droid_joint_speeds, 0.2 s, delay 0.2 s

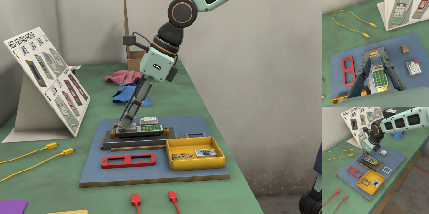R joints -25 70 -49 70 56 32 171, 777 -63 77, 46 -21 -86, -36 -93 4, 35. Torso joints 425. Camera 1084 879 375, -37 -89 -27, -92 40 -4

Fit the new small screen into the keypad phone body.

[-0.03, -0.01, 0.00, 0.02, -0.01, -0.01, 0.02, 0.82, 0.000]
